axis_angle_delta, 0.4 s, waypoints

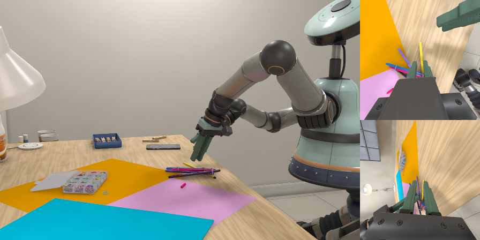R 457 233 73, 37 78 -50, -18 -47 -87, 18. L 404 325 51, 41 -2 -91, -37 -92 -15, 16. Camera -229 1531 417, 49 -85 -17, -87 -50 0

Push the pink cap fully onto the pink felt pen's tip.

right position: 0.0 0.1 0.1; rotation: -0.22 -0.84 0.50 8.7; gripper: 0.0
left position: -0.4 0.0 0.5; rotation: -0.20 0.44 0.87 7.5
